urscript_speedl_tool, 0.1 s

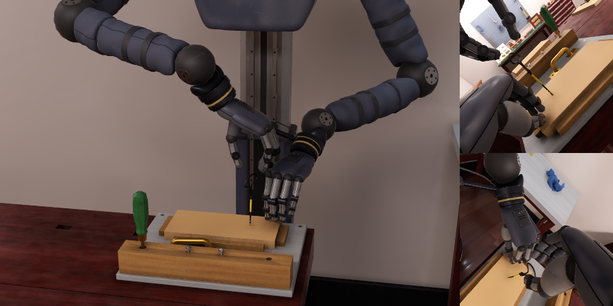R 36 495 1249, -2 100 2, 100 2 -1, 28, tips 15 26 124, 21 69 125, 4 68 126, -13 70 122, -28 71 109. L 82 614 1266, -20 92 -33, 48 38 79, 1, tips 15 -39 124, 21 -55 126, 4 -55 125, -12 -56 122, -28 -58 109. Base. Camera 652, 0 36 93, 100 1 0

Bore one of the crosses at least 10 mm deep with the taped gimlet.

speedl(in_tool([0.002, -0.024, -0.004, -0.01, 0.00, -1.86]), a=5) # right
rq_move(178) # right
set_thumb([0.000, 0.000, 0.000]) # right
set_index([0.000, 0.000, 0.000]) # right
set_middle([0.000, 0.000, 0.000]) # right
set_ring([0.000, 0.000, 0.000]) # right
set_little([0.000, 0.000, 0.000]) # right
speedl(in_tool([0.000, 0.000, 0.000, 0.00, 0.00, 0.00]), a=5) # left
rq_move(206) # left
set_thumb([0.000, 0.000, 0.000]) # left
set_index([0.000, 0.000, 0.000]) # left
set_middle([0.000, 0.000, 0.000]) # left
set_ring([0.000, 0.000, 0.000]) # left
set_little([0.000, 0.000, 0.000]) # left
set_base([0.000, 0.000, 0.00])
